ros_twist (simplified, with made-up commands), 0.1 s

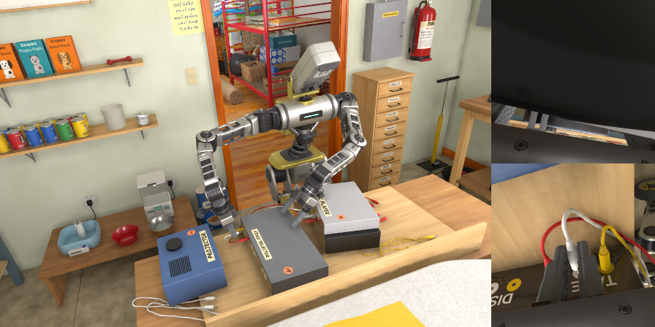R 412 -503 65, 1 22 -97, -100 3 0, 10. L 454 -283 99, 0 -67 -74, 100 -1 0, 88. Base. Camera 1412 -695 897, -85 23 -47, 31 94 -10

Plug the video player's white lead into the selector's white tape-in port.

right_twist: {linear: {x: -0.002, y: 0.039, z: -0.027}, angular: {x: 0.00, y: 0.00, z: 0.00}}
right_gripper: {position: 0.000}
left_twist: {linear: {x: 0.000, y: 0.000, z: 0.000}, angular: {x: 0.00, y: 0.00, z: 0.00}}
left_gripper: {position: 0.088}
cmd_vel: {linear: {x: 0.000, y: 0.000}, angular: {z: 0.00}}
